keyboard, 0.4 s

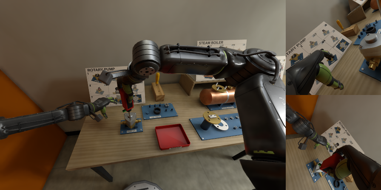R -70 276 312, -1 100 2, -61 -2 79, 35, tips 16 22 124, 22 72 126, 4 72 125, -13 64 121, -28 87 110. L -209 471 412, 14 94 31, -40 35 -85, 92, tips 15 7 124, 24 -101 125, 7 -101 125, -10 -40 66, -22 -39 59. Base. Head -8 40. Camera 560, 0 65 76, 100 0 0

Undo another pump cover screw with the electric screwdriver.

R> r1 x15 L> x1
